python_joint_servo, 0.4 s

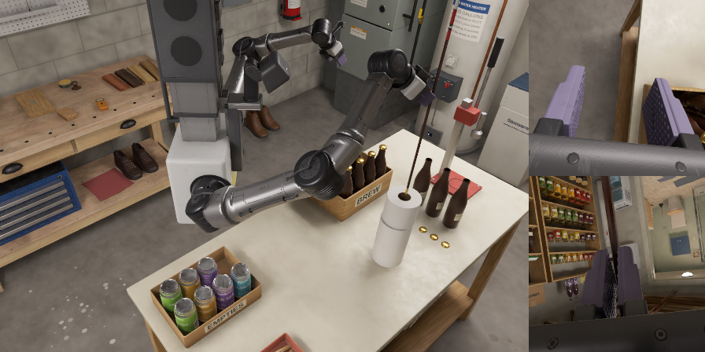R joints 123 17 -73 62 -102 85 -146, 640 -81 666, 75 18 -64, -24 97 0, 7. L joints -19 107 43 97 81 -89 -128, 480 575 472, 47 36 -81, 61 -79 0, 54. Torso joints 574. Base. Camera 242 -1130 1264, -3 76 -65, 100 4 -1
right.servo_j([2.139, 0.288, -1.279, 1.085, -1.782, 1.486, -2.555])
right.gripper.move(0.007)
left.servo_j([-0.329, 1.875, 0.749, 1.685, 1.410, -1.547, -2.234])
left.gripper.move(0.054)
torso.move(0.574)
base.move(0.000, 0.000, 0.000)

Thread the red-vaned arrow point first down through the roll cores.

right.servo_j([2.049, 0.375, -1.308, 1.305, -1.824, 1.446, -2.429])
